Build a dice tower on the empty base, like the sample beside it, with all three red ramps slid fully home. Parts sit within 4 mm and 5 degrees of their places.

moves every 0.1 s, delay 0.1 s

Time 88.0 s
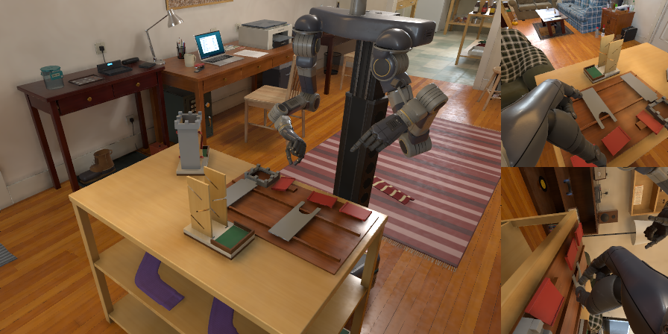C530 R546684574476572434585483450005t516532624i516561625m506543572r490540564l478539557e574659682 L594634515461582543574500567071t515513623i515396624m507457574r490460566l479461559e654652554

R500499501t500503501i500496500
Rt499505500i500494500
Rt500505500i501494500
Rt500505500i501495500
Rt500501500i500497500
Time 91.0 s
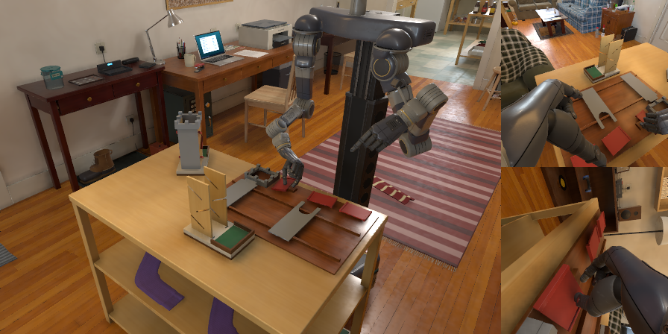C530 R542700560472579445587497451011t513528624i515564626m506544574r490540566l479539559e565662666 L594634515461582543574500567071t515513623i515396624m507457574r490460566l479461559e654652554

R507501494501500503500
R505501495
R503501498501499500500t505504500
R502499501t505505500
R502496502i500501500
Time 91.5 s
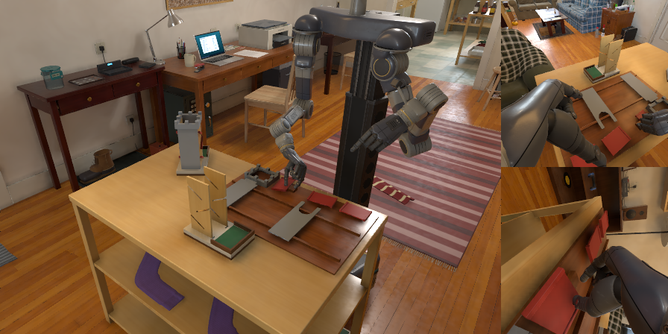C530 R544700557470579446587500452013t514526625i515564626m506543575r490540566l479539559e565662665 L594634515461582543574500567071t515513623i515396624m507457574r490460566l479461559e654652554

R502489503t505495499i500510500
R503482505499500500500t503483499i500518500
R505483511t498476499i499524500
R507490518498500501500t496480500i499519500
R508495522497500502500
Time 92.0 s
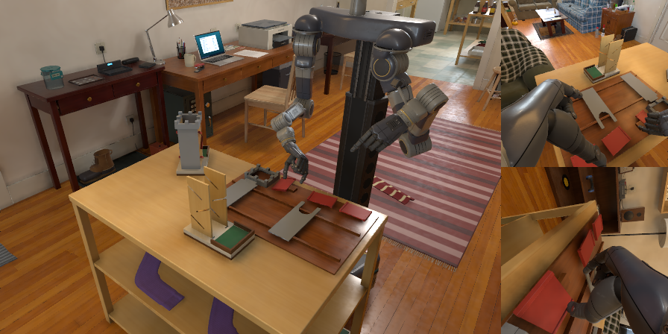C530 R546693562470578445588500452046t517505625i515589626m506543575r490540566l479539559e567662669 L594634515461582543574500567071t515513623i515396624m507457574r490460566l479461559e654652554

R509498523497500502500
R509499522497500501500
R508499520498500501500
R504499513498500501500
R502499506
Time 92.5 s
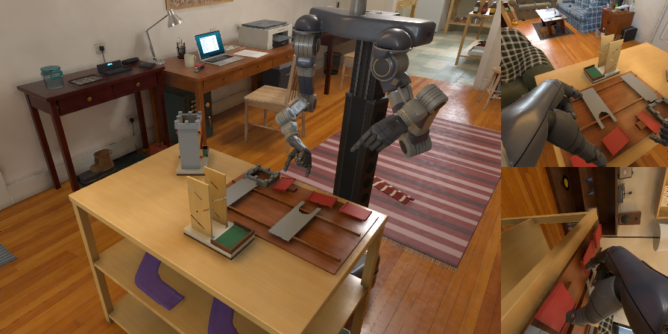C530 R550693572468574441588500452052t515500625i514593626m506543575r490540566l479539559e572659682 L594634515461582543574500567071t515513623i515396624m507457574r490460566l479461559e654652554

hold
hold
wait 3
R501501501
hold
hold
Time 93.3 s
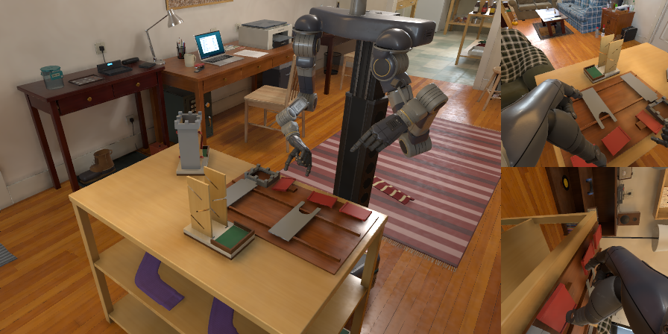C530 R550693572468574441588500452052t515500625i514593626m506543575r490540566l479539559e572659682 L594634515461582543574500567071t515513623i515396624m507457574r490460566l479461559e654652554

R492497494503500496500i500501500
R483494487507500493500t500501500i501500500
R479493483508499491500t500509501i501492501m500500498r500500498l500500499
R479496483508499491500t501500500i500501500m500500499r500500501l501500500
R480498484508499491500t500507500i500494500m500500499r500500499l500500499
